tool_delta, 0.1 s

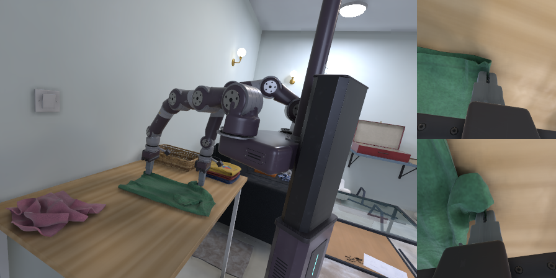R 25 433 982, -1 100 -1, 31 1 95, 3. L -265 430 1033, -5 100 5, 30 -3 95, 2. Base. Camera 463, 3 19 98, 99 -14 0

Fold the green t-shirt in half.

R500527501500500500501 L499511506498501500501 B500500500
